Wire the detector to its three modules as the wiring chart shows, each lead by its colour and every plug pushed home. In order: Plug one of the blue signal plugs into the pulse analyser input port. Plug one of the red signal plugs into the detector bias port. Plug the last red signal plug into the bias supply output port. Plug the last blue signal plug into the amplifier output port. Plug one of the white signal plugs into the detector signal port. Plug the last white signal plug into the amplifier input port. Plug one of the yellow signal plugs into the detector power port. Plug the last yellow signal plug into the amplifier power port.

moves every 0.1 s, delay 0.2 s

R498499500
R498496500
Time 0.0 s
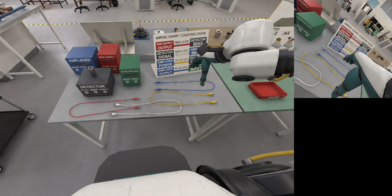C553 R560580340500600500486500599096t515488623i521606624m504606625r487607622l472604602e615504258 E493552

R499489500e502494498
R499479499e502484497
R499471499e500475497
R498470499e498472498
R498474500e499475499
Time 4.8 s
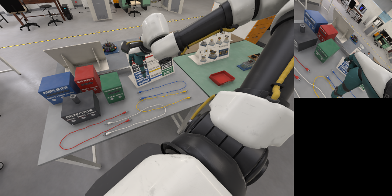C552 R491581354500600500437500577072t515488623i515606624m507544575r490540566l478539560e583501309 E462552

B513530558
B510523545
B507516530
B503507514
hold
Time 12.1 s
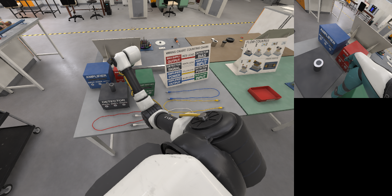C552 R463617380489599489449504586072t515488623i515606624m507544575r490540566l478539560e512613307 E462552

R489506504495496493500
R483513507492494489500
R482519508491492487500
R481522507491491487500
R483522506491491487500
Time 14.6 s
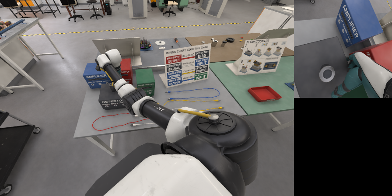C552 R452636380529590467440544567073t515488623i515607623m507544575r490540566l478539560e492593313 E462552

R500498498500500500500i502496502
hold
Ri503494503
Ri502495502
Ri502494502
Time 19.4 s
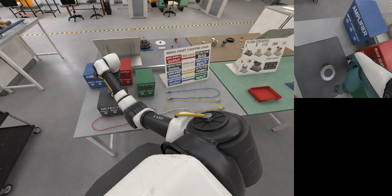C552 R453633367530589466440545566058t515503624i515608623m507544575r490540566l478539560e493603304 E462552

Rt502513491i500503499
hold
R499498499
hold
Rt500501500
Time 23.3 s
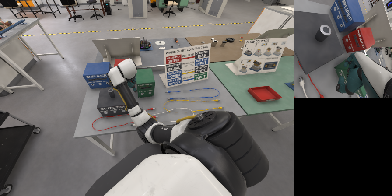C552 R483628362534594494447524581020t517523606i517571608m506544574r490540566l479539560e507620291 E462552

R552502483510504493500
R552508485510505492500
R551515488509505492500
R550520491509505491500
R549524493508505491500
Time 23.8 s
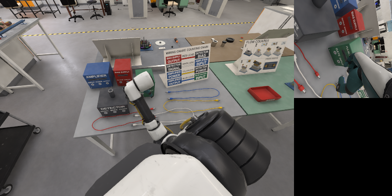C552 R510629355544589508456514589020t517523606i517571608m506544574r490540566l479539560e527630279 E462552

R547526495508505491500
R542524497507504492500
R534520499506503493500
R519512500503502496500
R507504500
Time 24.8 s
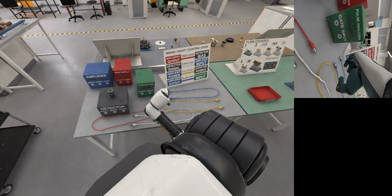C552 R537643354559579517465506594020t517523606i517571608m506544574r490540566l479539560e565628267 E462552

R498499501
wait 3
B501501500
B504507500
B512518499
R496499499 B520531499
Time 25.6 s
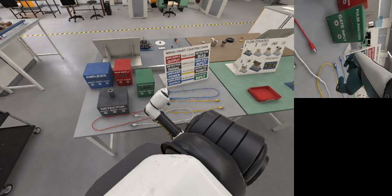C552 R536643354559579517465506594020t517523606i517571608m506544574r490540566l479539560e564628267 E462552

B527542499
B532549499
B534551498
B532550498
B528544499
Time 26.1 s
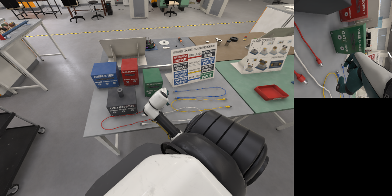C552 R535643354559579517465506594020t517523606i517571608m506544574r490540566l479539560e561629266 E462552

B522534499
B514522499
hold
hold
hold
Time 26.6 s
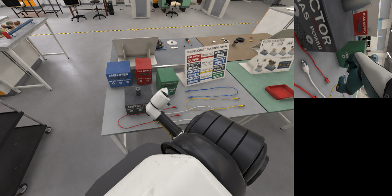C552 R538643354559579517465506594020t517523606i517571608m506544574r490540566l479539560e568628267 E462552

R501499500
hold
hold
hold
hold
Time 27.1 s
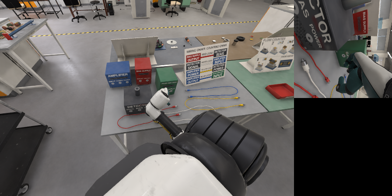C552 R536643354559579517465506594020t517523606i517571608m506544574r490540566l479539560e564628267 E462552

hold
hold
hold
R506504500501501498500
R515509500503502497500
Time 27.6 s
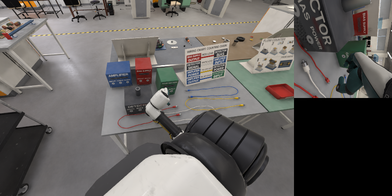C552 R537643354559579517465506594020t517523606i517571608m506544574r490540566l479539560e564628267 E462552

R526516501504503495500
R531520502505504494500
R534524502505504492500
R532525502505504492500
R526525502504504493500
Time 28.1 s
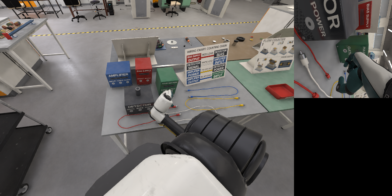C552 R546649355564575518469504595020t517523606i517571608m506544574r490540566l479539560e574624265 E462552

R516523502503503495500
R508515501
hold
R499499500
hold
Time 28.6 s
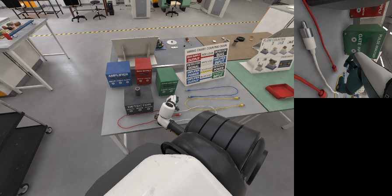C552 R558661356572567518475501597020t517523606i517571608m506544574r490540566l479539560e579621263 E462552

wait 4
R498498500
hold
hold
hold
R496507500501501500500t500505500i500495500
R494515500501502500500
R495518500i501495500
R497514500i501495500
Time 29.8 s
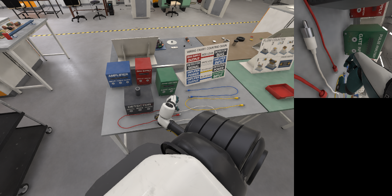C552 R557661356572567519475500597018t517524606i517570608m506544574r490540566l479539560e578622262 E462552

R499509500t501501500i501495500
R499504500t500502500i500495500
Rt500503500i500495500
Rt500504500i500495500
Ri501495500
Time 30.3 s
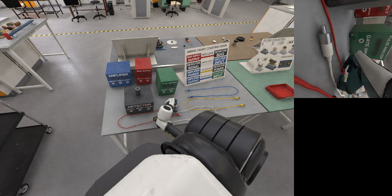C552 R556668356572567518476500597009t517529606i518562608m506544574r490540566l479539560e574624261 E462552

Rt501504500i501495500
Rt500500499i500498499
Rt501504497i501495496m500500498r500500498l500500498
Rt501508496i502492495m500500497r500500497l501500497
Rt501505498i501495497m500500497r500500497
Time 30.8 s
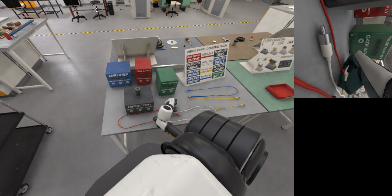C552 R556668356572567518476499597004t517532607i518557609m506544574r490540566l479539560e574624261 E462552

R499500500t500505497i501493496m500500497r500500497l501501497
Rt500506497i501492496m500500497r500500497
Rt500505497i501493496m500500497r500500497l500500498
Rt500506497i501492496m500500497r500500497l500500498
R499497500t501508495i502490494m500500497l500500498
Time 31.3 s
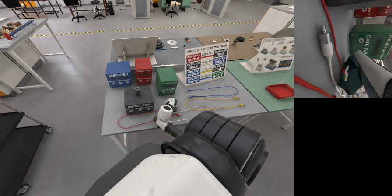C552 R556668356572567518476499597003t518533606i519558608m506544570r490540562l479540556e574624261 E462552

R497485499498498499500t502512493i503486491m500500497r500501497l500501498
R495470498497496498500t501511494i502487492m500500497l500501498
R490456495495491497500t500506496i501491495m500500497l500501498
R487450491493487496500t500504497i498494496m500501498r500501499
R485453489491484495500t501503498l500501499
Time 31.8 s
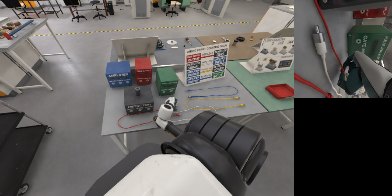C552 R556663356572567518474502597002t518534606i521557608m506544565r490541558l479541552e576623261 E462552

R486459489490483494500t501505497i501491495r499501499
R487468490490482493500t500507496i502490494r499501499
R488474492491482493500t500509495i502489493r500501499
R488479493491482493500t500510494i502487492r500501499
R489484495491483493500t500512493i503486491
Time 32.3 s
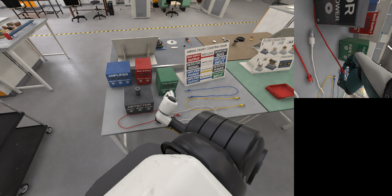C552 R550642351572564528451518585003t519534606i519558608m506545563r490542556l478542551e584618265 E462552

R490489497490483493500
R490493499490483493500
R491497502490483493500
R491501504491483493500
R492504507490483492500
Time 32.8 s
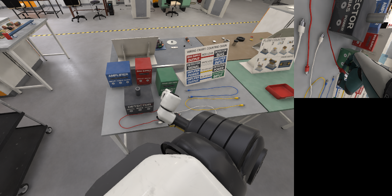C552 R545635349569560540431537563003t519534606i519557607m506545563r490543556l478542551e589613271 E462552

R493507508490483492500
R494510511489483493500
R496513513489483494500
R497515515488484494500
R498517516488484495500
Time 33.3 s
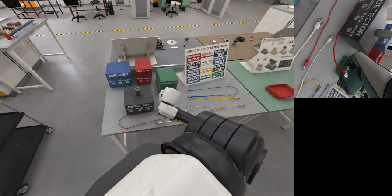C552 R542638353564559550423555533003t519534607i519557607m506545563r490543556l478542551e594607280 E462552

R497517517487484497500
R497517517487484499500t499513492i502487492
R496516517487484502500
R495515516487484505500
R493512514488485507500
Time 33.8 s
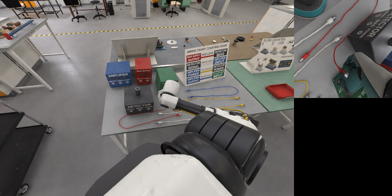C552 R541647361554565554424565499003t519534607i519557607m506545563r490543556l478542551e596599291 E462552

R491510511489485509500
R489509509490485511500
R489508507490485512500
R490507505491485513500
R491506503492485514500
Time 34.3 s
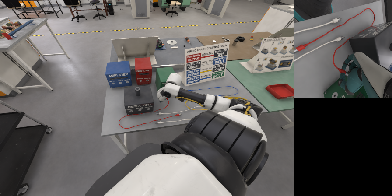C552 R537654367532580551422552466002t517534606i521557608m506545563r490543556l478542551e596590300 E462552

R493507501494485514500
R494507500495486514500t502510494i500488492
R496508497496486515500t502508495i500489493
R497508496497485515500t502506496i498491494
R499508494499485515500t502505497i496493496r500501500
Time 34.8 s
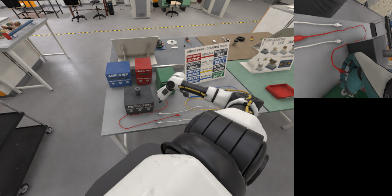C552 R533658369501590544424529441001t517535606i523557608m506545563r490543556l478542551e596586304 E462552

R499507494500486516500t502503498i500494497
R500506494502487517500t501504497i500493496
R500505494504488517500
R500505494505489517500t500504497i501494497
R500506494506490517500
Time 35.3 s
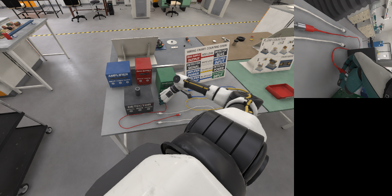C552 R531663366466586538436509424002t519534606i519557608m506545563r490543556l478542551e596586305 E462552

R499510495506492515500
R499513495506494512500
R498509496504497508500
R499503498
Rt500505497i501492496
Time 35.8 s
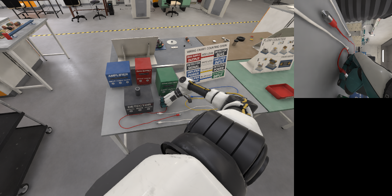C552 R530667364440570538447500415003t519534606i519557608m506545563r490543556l478542551e593591303 E462552

Rt501507496i502490495
Rt500509495i502489494
R500501499t500504498i501494497
R500502499t501500500i500499500
Rt501497501i500502500
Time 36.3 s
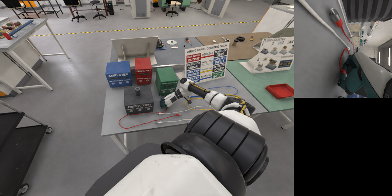C552 R530667364437567539448500415003t518534606i518558608m506545563r490543556l478542551e593592303 E462552

R500500499t501495501i500504500
Rt500493500i499509499m500499503r500499502l500499501
R499498500t500492501i499509499m500499507r500498505l501497503
R499492499499500498500t499493501i499505500m500498507r500499504l500499504
R499483499497501496500t500496500i500501500m500500506r500498506l500499503
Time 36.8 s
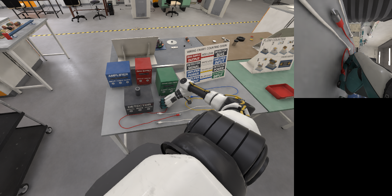C552 R530668364437567539448500415009t518529606i518563608m506545564r490543556l478542551e593593303 E462552

R500480497493503493500t500501500m500500505r500499505l500501504
R500486496490505490500t500504499i500499500r500499505l501499504
R501493495488507487500r500500502l501499504
R501496496488509486500t500502500r500500501
R501497497488510486500
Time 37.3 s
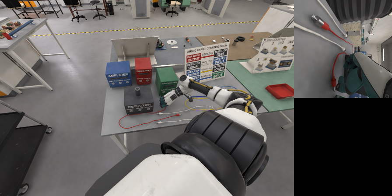C552 R530663363445576535444498417016t517525607i517567607m506543573r490540565l478540557e596586305 E462552

R501497497489511486500
R502497497490512486500
R503497498492513485500
R502497499492514486500
R502496500493514486500
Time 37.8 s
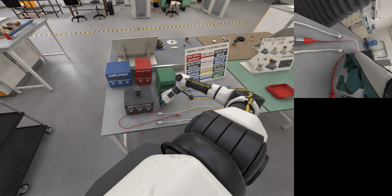C552 R533662361470592526430498428013t517527607i517567607m506543574r490540566l479539560e596584305 E462552

R502496500494515487500
R502496500495516487500
R502496500496517488500
R502496500497517488500
R502496500498518489500
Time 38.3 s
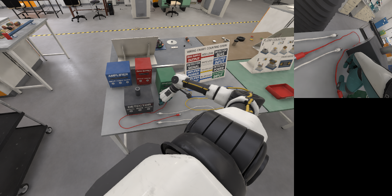C552 R536662361498598519416509447013t517527607i517567607m506543574r490540566l479539560e596584305 E462552

R502496499498518490500
R501496499499518490500
R501496498499519491500
R500497498500519492500
R500497497501519492500
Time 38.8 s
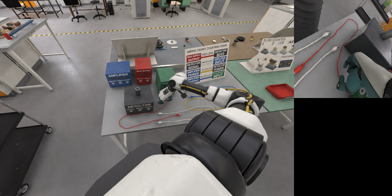C552 R538660361522597512407524474013t517527607i517567607m506543574r490540566l479539560e596585304 E462552

R499497496501520493500
R498497495502520494500
R498497495502520495500
R497498494503520495500
R497497494503520496500
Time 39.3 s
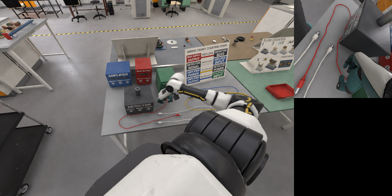C552 R539659359536593504407536506013t517527607i517567607m506543574r490540566l479539560e597588302 E462552

R496497493504521497500
R497497494504520498500
R496498494504520499500
R496498496505520500500
R496498496505520501500
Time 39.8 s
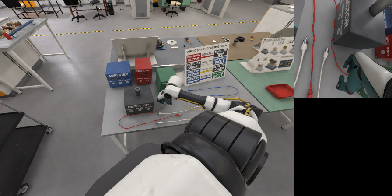C552 R538658356541591495417540539013t517527607i517567607m506543574r490540566l479539560e597592298 E462552

R496498497505520501500
R496497498505520502500
R496497499505520503500
R497498500505520503500
R497499501505520504500
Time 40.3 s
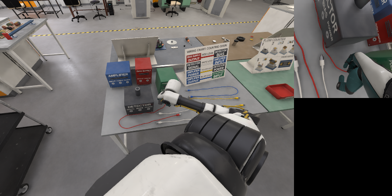C552 R536658355536593489435534568013t517527607i517567607m506543574r490540566l479539560e596598292 E462552

R497499502505519504500
R498499502505519504500
R498499503505519505500
R498499504506519505500
R498500504506519505500
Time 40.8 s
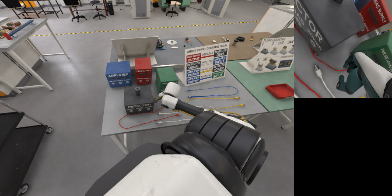C552 R535658355525596486460523589013t517527607i517567607m506543574r490540566l479539560e594603287 E462552

R498500504505519506500
R498500505505519506500
R498501505505519506500
R498502505506519507500
R498502505506519507500
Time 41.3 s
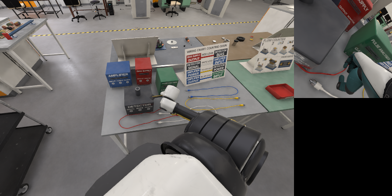C552 R534658358511599489490512599013t517527607i517567607m506543574r490540566l479539560e591608283 E462552

R498502505506518507500
R498502505505518507500
R499502505505519507500
R498503505505519507500
R498503505506519507500
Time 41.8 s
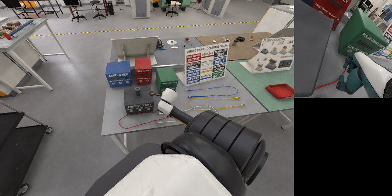C552 R533660360496600497521504598013t517527607i517567607m506543574r490540566l479539560e585615278 E462552

R498504504506517507500
R497503504505515506500
R498502502503511505500
R498500501
hold
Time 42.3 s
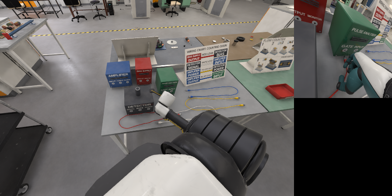C552 R532662363484598509549500587013t517527607i517567607m506543574r490540566l479539560e578620274 E462552

hold
R499493499500498500500t499496500i499504500
R499487498499496500500
R499485498499494500500
R499489499499493501500i500501500
